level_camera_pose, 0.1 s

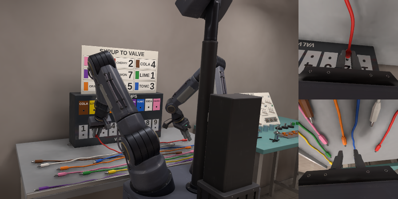R 242 412 1396, 48 85 23, -43 0 90, 29. L -267 397 1320, -26 85 45, -86 1 -51, 14. Base. Camera 475, 1 14 99, 100 -5 0
R560603599548585523457500590029 L433599580474585545414501449014 B500500500

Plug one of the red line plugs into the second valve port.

L432599582474585545414501449000
